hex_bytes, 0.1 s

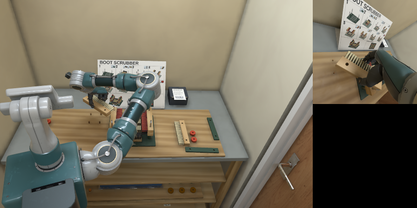R -250 804 946, 0 100 -2, 60 2 80, 55, tips 15 11 124, 23 81 125, 6 81 126, -10 43 56, -22 42 51. Base. Camera 996, 5 64 77, 100 -7 0

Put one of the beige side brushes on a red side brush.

77D8917C680280D9D89598008237FF80B7F37FF8017F37FF800800800800800800800800800
